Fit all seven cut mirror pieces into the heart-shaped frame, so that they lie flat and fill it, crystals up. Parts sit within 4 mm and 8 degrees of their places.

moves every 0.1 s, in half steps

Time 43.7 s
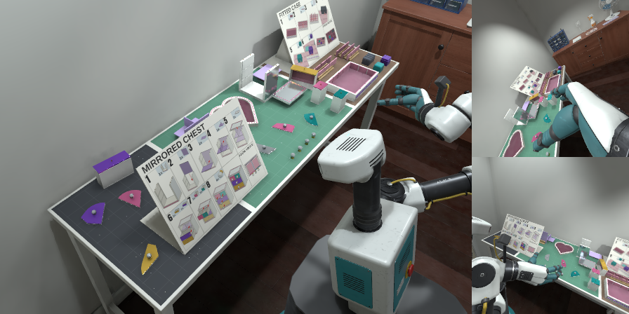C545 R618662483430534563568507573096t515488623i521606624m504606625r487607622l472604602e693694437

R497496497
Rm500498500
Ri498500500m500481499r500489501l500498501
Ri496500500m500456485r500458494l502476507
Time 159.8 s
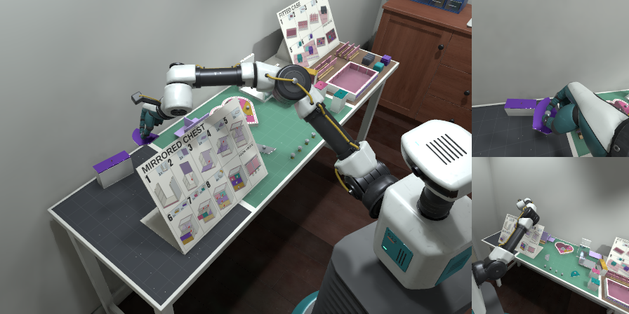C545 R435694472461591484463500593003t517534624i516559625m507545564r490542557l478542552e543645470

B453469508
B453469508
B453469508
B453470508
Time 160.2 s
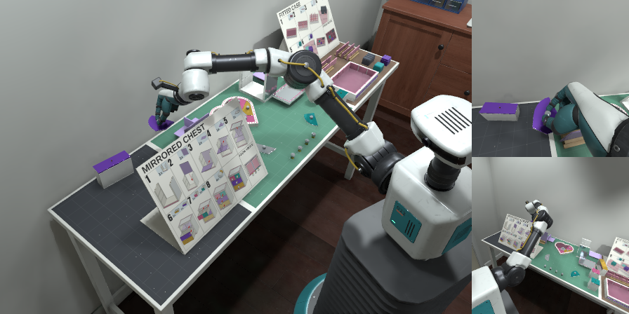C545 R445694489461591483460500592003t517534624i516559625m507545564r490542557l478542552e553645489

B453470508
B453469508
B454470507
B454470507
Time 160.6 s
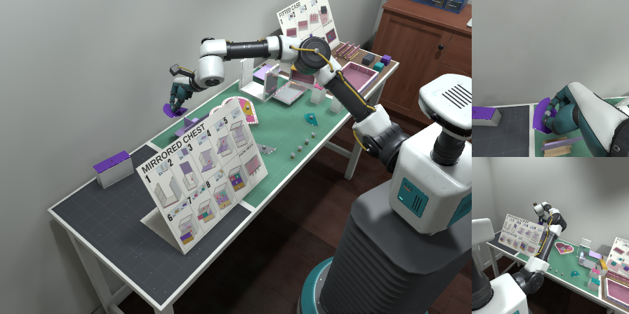C545 R453694504462591482458500591003t517534624i516559625m507545564r490542557l478542552e562645509

B455470507
Rt500506498 B456471507
B457472507
B458472507
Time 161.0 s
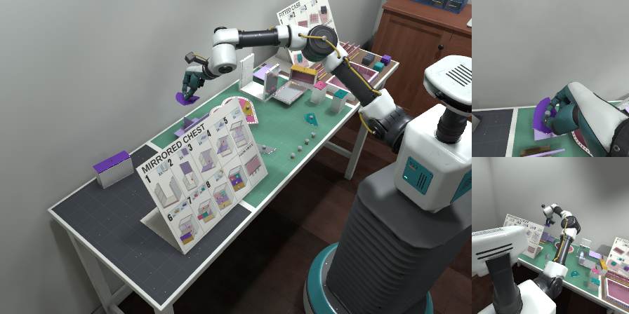C545 R462694521462591481457500590003t517534624i516559625m507545564r490542557l478542552e570645528

B458473507
B460474507
B461474507
B462476506
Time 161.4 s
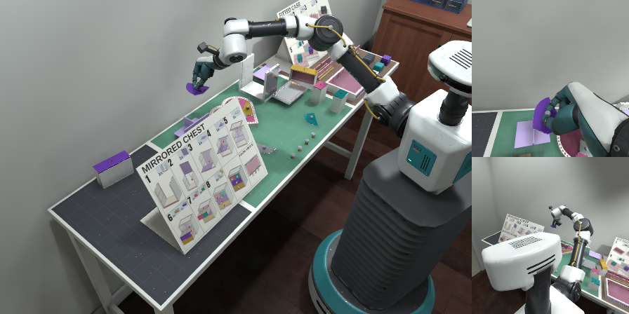C545 R470694538463591481454500589003t517534624i516559625m507545564r490542557l478542552e577645546

B464477506
B465477506
B467478505
B469480505
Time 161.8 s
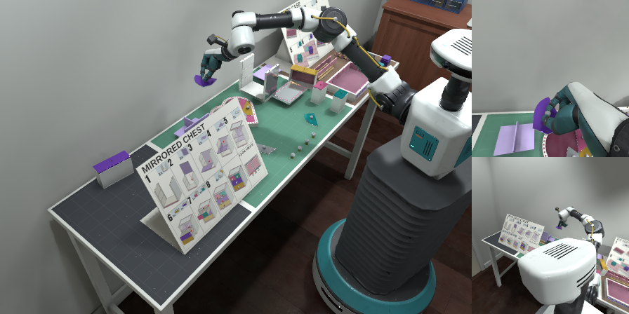C545 R476694552463591480453500588003t517534624i516559625m507545564r490542557l478542552e583645561

B471481505
B471481505
B474483504
B476485504
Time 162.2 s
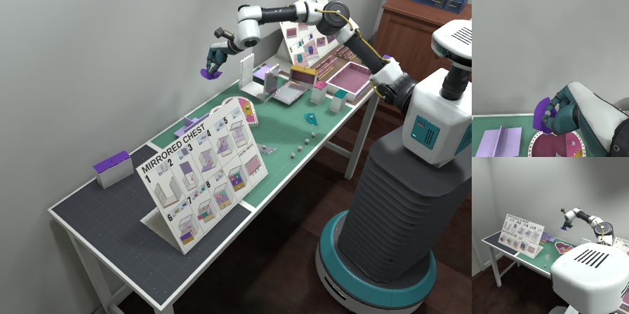C545 R481694563463591479452500587003t517534624i516559625m507545564r490542557l478542552e588645573

B478486504
B480487504
B482488503
Rt499506499 B483489502
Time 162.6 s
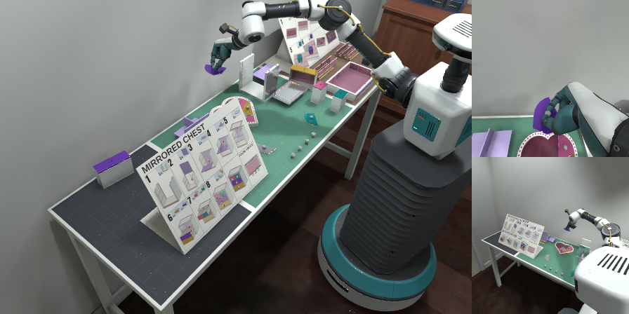C545 R484694570464591479451500587003t517534624i516559625m507545564r490542557l478542552e591645582

B486491502
B488492502
B490494502
B493495501
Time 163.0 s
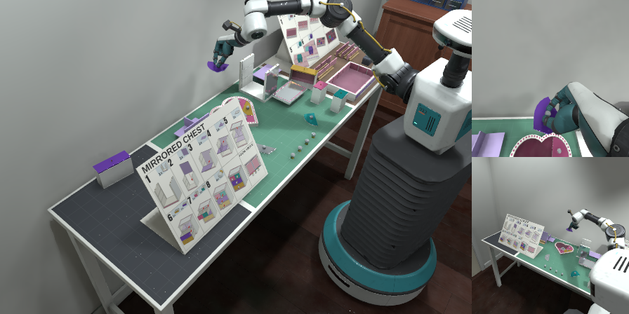C545 R486694575464591479450500587003t516534624i516559625m507545564r490542557l478542552e593645588

B495497501
B497498501
hold
hold
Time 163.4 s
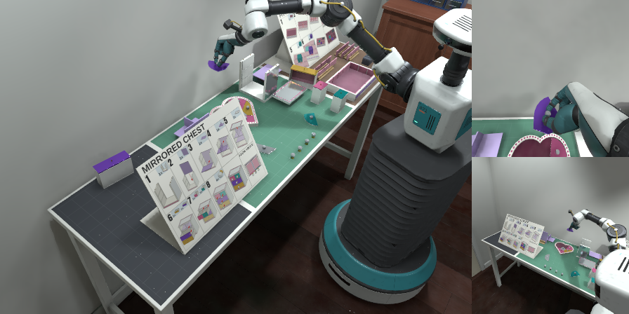C545 R487694576464591479450500587003t516534624i516559625m507545564r490542557l478542552e594645589

R505500496500492500500
R506508489500484500500
R507530475500476500500
R509552459500470500500t501507498
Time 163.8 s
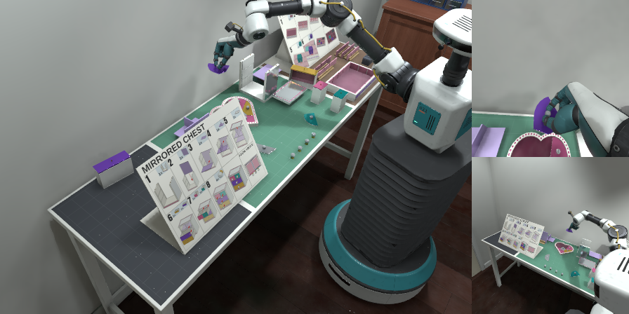C545 R487697574466591475442500581003t516534624i516559625m507545564r490542557l478542552e594646592

R510568448501464502500
R513572444501460502500
R519572447498460501500i501493498
R521570452498460501500t501509497i501491497
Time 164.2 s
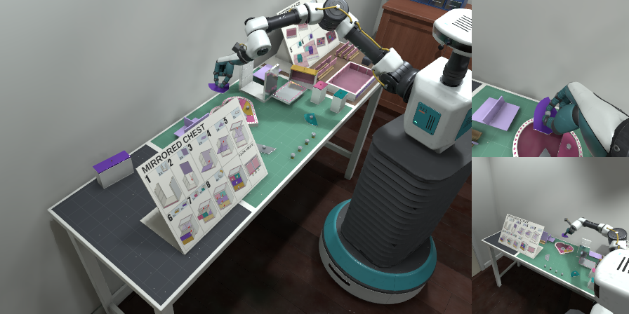C545 R489710564472591469425500566003t516534624i516559625m507545564r490542557l478542552e593652596

R525570457498460501500t501511497i501489497m500500499r500501499
R524570459500460500500t502512496i502488496l501500499
R523562466500464500500t502513496i502486495
R518552475498470501500t502511497i502488496l500500499
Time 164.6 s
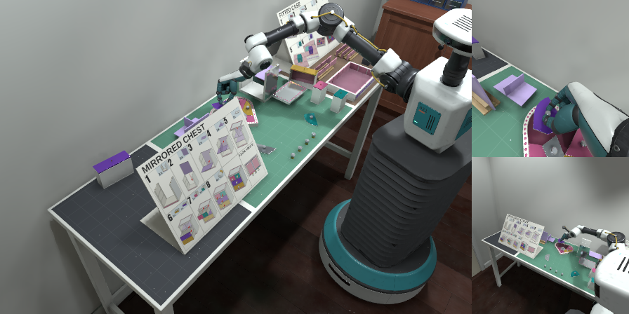C545 R494727554484591462408500539002t516535624i516558625m507545563r490543556l478542551e592660600

R513538484498478501500t501513496i502487495r500500499
R509526492500486500500t500508497i501492497
R507510497t500506498i501494498
Rm500500501r500500501l501500501
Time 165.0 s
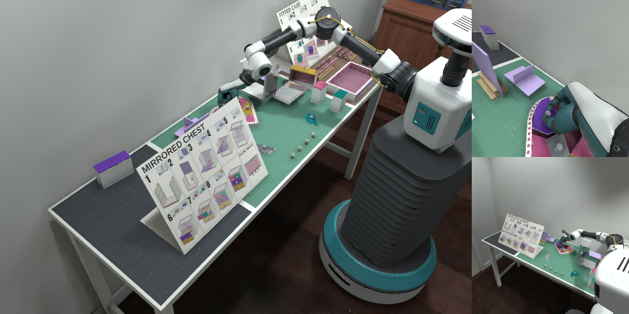C545 R495734552488591460404500529002t516535624i516559625m507545563r490543556l478542551e591664601

hold
hold
hold
R504508500498494501500
R504520500499488503500
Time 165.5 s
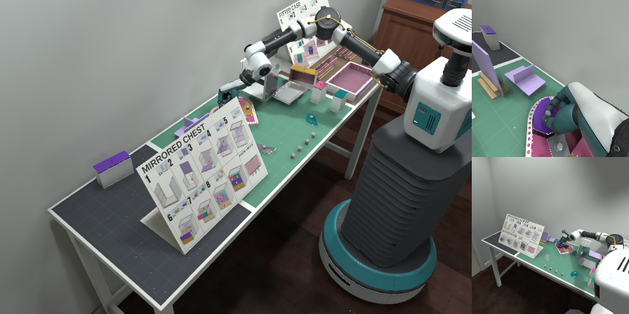C545 R495734552489591459404500528002t516534624i516559625m507545564r490543557l478542551e591664601

R504522500501490502500
R504512500
R506506500
R506504498
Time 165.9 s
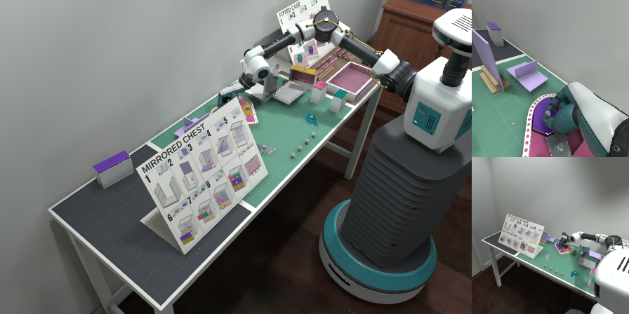C545 R495738552490591459403500523002t516534624i516559625m507545564r490543557l478542552e590667602

R506502498
R507498497
R507496497
hold
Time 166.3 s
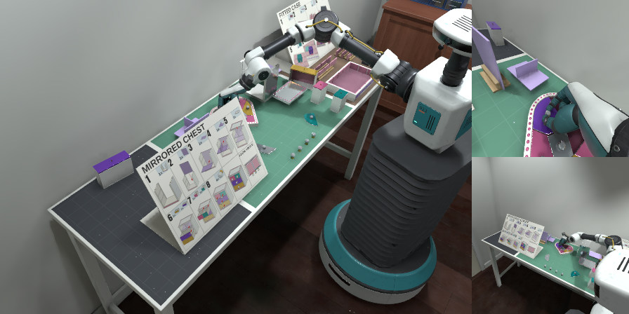C545 R496739552490591459403500523003t516534624i516559625m507545564r490543557l478542552e590667602

hold
R504494500t501505499i501495499
Rt500502500i500498500
R504492500t500499500i500501500
R506490498t500497500i500503500
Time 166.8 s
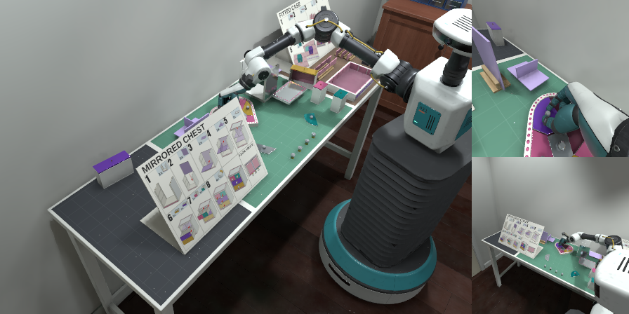C545 R495739552490591459403500523004t516533624i516560626m507545564r490543557l478542552e590667602

R510474493500498500500t500495499i499505499
R517460489502496499500t499494500i499507500m500501503r500500503l500499501
R535454470502496499500i499505500m500501504r500498506l501498505
R557460450504496498500m500500505r500499504l500499504
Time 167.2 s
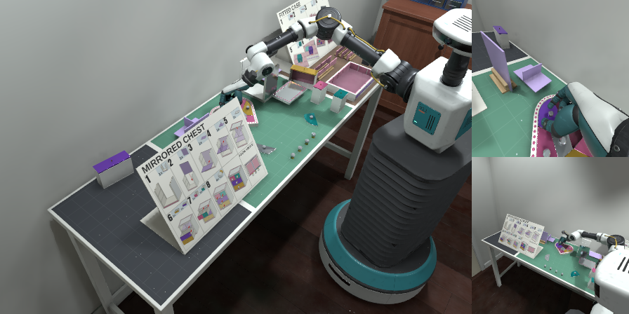C545 R500732547491591459402500521014t515528624i515567625m507545567r490542561l479540554e592664603

R575474436506496498500r500500503l500499503
R587488433506496500500m500497505r500500502l500500502
R592500435506494500500m500498504
R594504441506494498500m499499504r500500502l500500502
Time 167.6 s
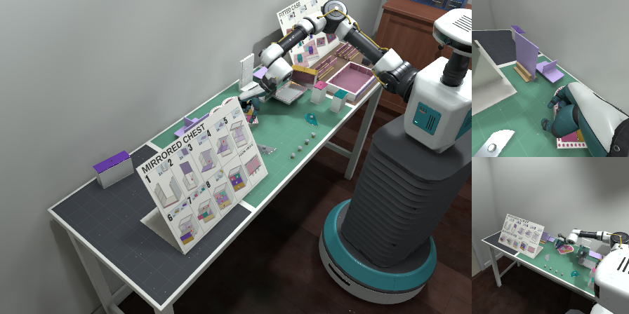C545 R517731534493593463402499518013t515527624i515567626m507543572r490542563l478540557e595657602

R581506455506492498500r500500502l500500502
R563506469504492498500
R537504484m500501501r500499501
hold
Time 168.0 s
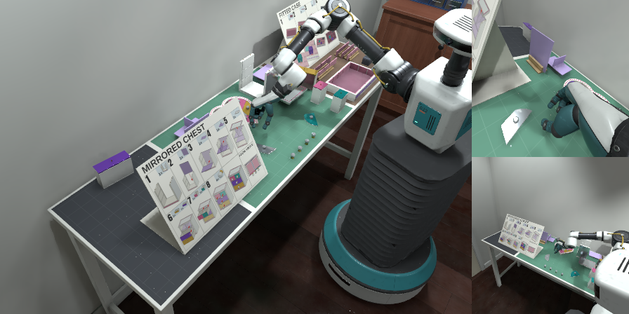C545 R527732529495594465401500514014t515527624i515567626m506543574r490541565l478540559e596654601

Rr500499501l501499501
R504496498
hold
B496500500
B487499500
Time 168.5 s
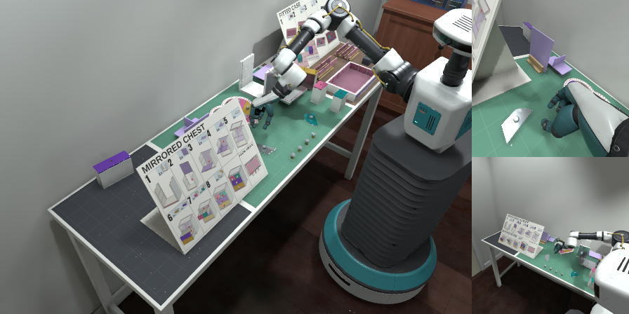C545 R528732529495594465401500514014t515527624i515567626m506544574r490540566l479539560e597654602

B474499500
B460499500
B449498500
B443498500
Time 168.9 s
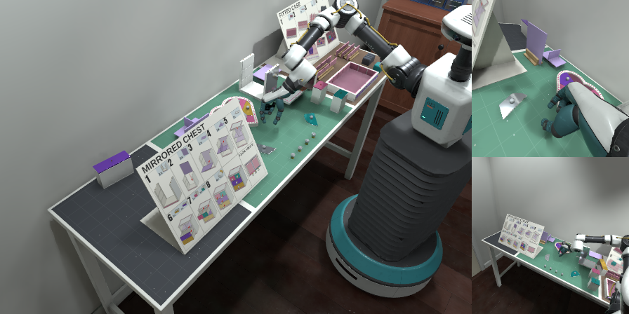C545 R541732539495593465401500514014t515527624i515567626m506544574r490540566l479539560e610655613

R503498501 B440498500
B440498501
B445498501
B453498500
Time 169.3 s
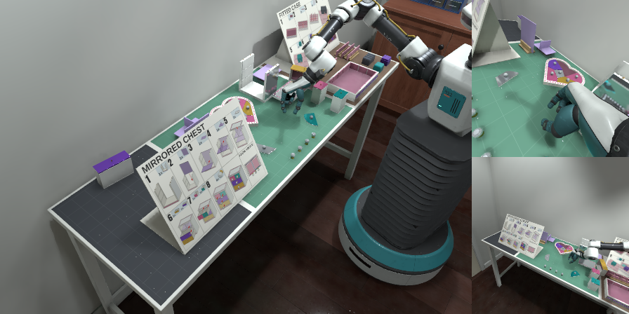C545 R561732555495593465401500514014t515527624i515567626m506544574r490540566l479539560e629654627

B465498499
B477499500
hold
hold
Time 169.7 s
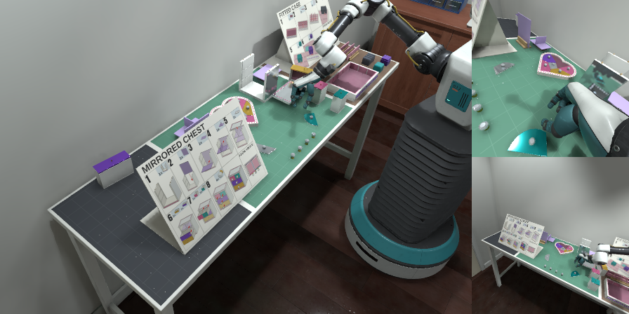C545 R570732563495593464401500514014t515527624i515567626m506544574r490540566l479539560e637653634

hold
hold
hold
hold
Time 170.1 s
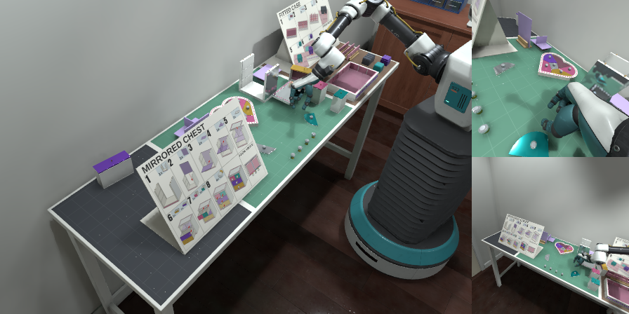C545 R569732562495594465401500514014t515527624i515567626m506544574r490540566l479539560e637654634

hold
hold
hold
hold
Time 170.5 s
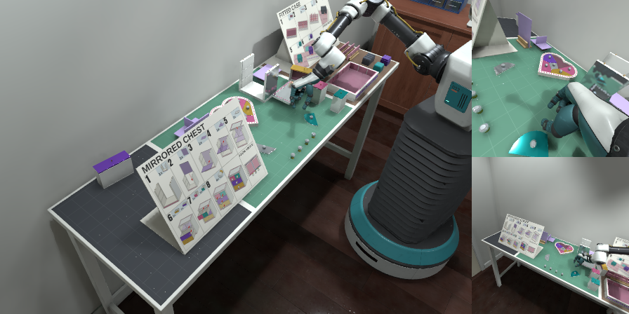C545 R569732562495593465401500514014t515527624i515567626m506544574r490540566l479539560e637654634

hold
R518498492503496501500
R534502483504492500500
R551504483504486500500
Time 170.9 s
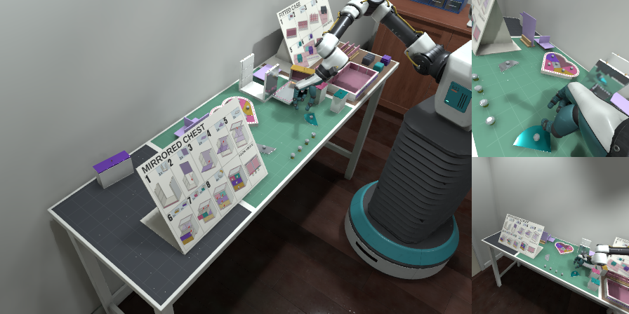C545 R573733560497594467401500510014t515527624i515567626m506544574r490540566l479539560e638652634

R560506488503480501500
R553506493502482499500
R539506494502486499500
R520502496
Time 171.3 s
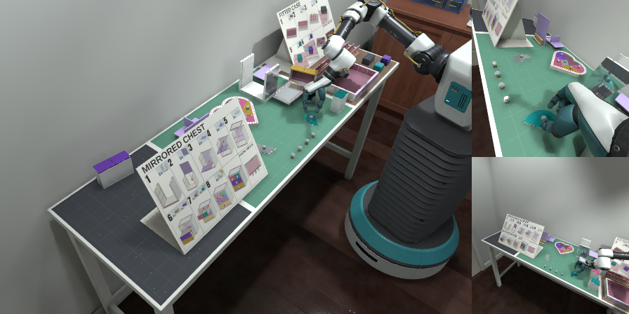C545 R582735559500595468400500499014t515527624i515567626m506544574r490540566l479539560e639662642

R508500494
hold
hold
hold
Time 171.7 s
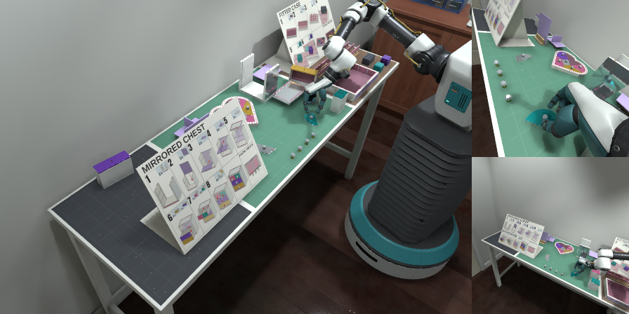C545 R582735558500595468400500499014t515527624i515567626m506544574r490540566l479539560e639662642

hold
hold
hold
R501496497
hold
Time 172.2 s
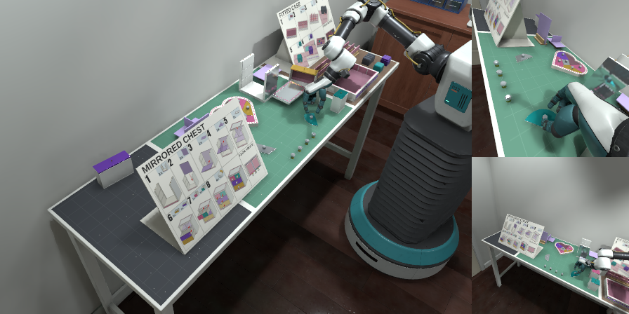C545 R582735558500595468400500499014t515527624i515567626m506544574r490540566l479539560e639662642

hold
hold
R504508500498500501500t500502500i500497500
R505520502t500507498i501492498m500500499r500500498l500501498
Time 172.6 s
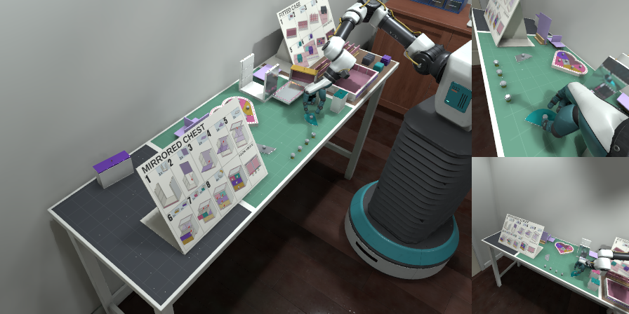C545 R582735558500595468400500499013t515527624i515567626m506544574r490540566l479539560e639663642

R503526503t500503499i500497499m500500501r500500499l500501500
R503524501t501507498i501493498m500500498r500500498l500500499
R504518498t500499501i500501501m500500501r500500501l500500501
R503512497t501504500i501495499m500500498r500500499l500500499
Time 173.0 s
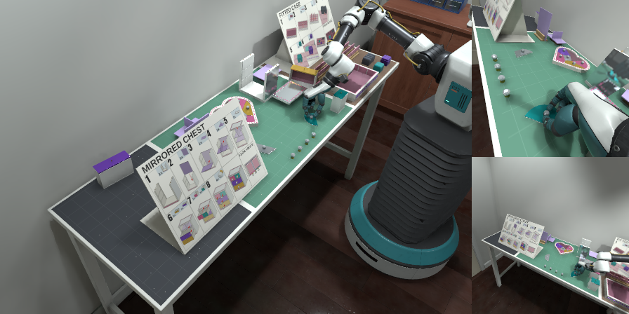C545 R582741559500594467400500499005t515532623i516561625m506543573r490540565l479539559e638666643

Rt500508498i501491497m500500497r500500497l501500497
Rt500497501i499504501m500500501r500500501l500500501
Rt499495501
Rt500494502i499507502m500500502r500500502l500500502
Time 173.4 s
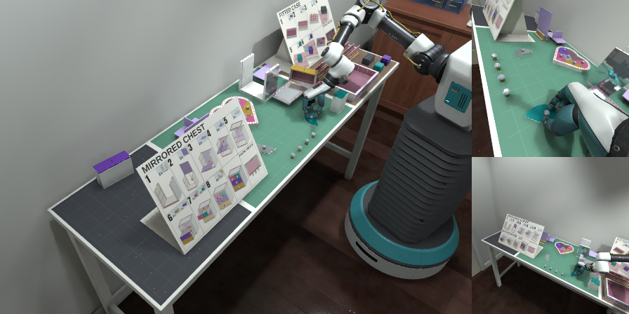C545 R582742559500594467400500499006t515532624i515563625m506543573r490540565l479539559e638664641

Rt499495501i499503500m500500501r500500501
R504498498t500504500i501495500
Rt500506500
hold
Rt499505500i500494500
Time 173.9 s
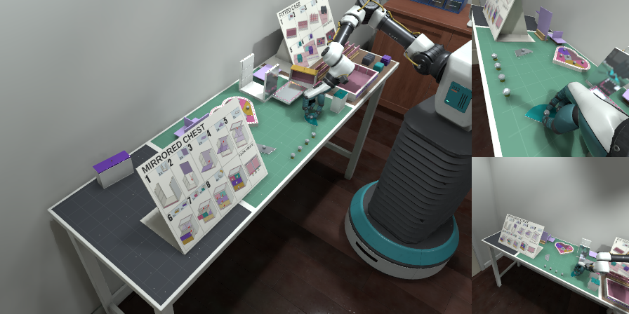C545 R583742559500594467400500499004t516534625i516561626m506543574r490540566l479539559e638665642

Rt499505500i499499500
Rt499504498i500495498
Rt501510496i502490496m500500497r500500498l500500498
Rt501515494i503484494r500500497
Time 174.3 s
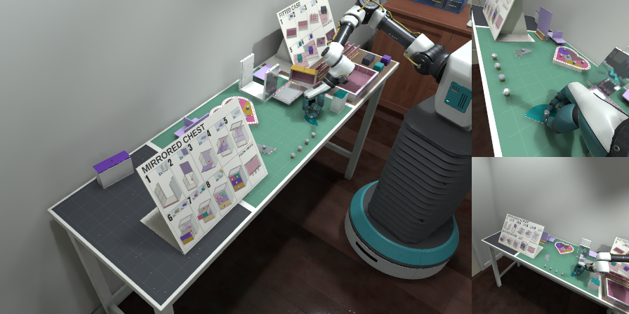C545 R583742559500594467400500499002t516535624i516559625m506543574r490540566l479539559e638665642

Rt501511496i502489496m500500497l501500497
Rt500509497i501491497m500500497r500500497
Rt500507498i501493498m500500497r500500497l501501498
Rt500506498m500500497l500500498
Rm500500497r500500497l500500498
R501494497m500500497l500500498
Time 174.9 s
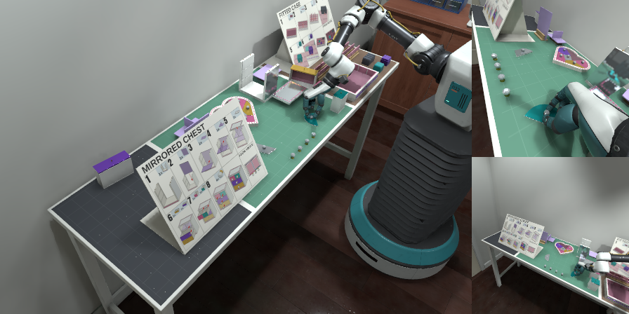C545 R583742559500594467400500499002t516535624i516559625m507544568r490540560l479540555e638665642

R497480499500504500500i501493498m500500497r500501498l500501498
R489464500500508500500
R472448505500516500500m500501498r499501499l500501499
R455444511500520500500
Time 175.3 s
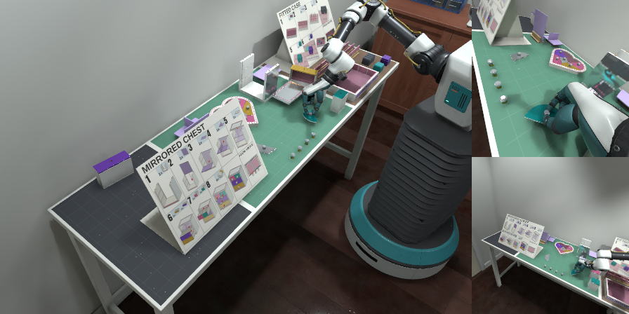C545 R581738559499594467400500503002t515535624i516559625m507544565r490541559l479541553e639659639

R450456515500522500500r500501499
R456472519500518500500
R473484514500512500500
hold
